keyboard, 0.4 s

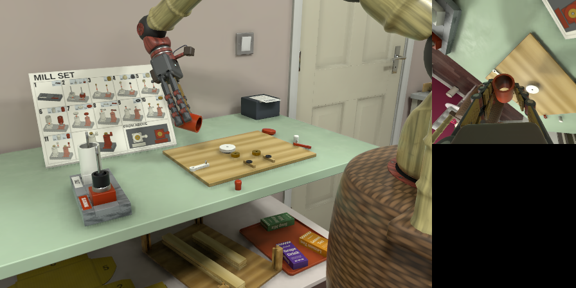R -88 264 976, 35 83 -44, 28 35 89, 47. Camera 1253, -1 33 94, 100 2 0

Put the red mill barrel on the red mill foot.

> a20 r30 s36 k7 q8 j12 x4
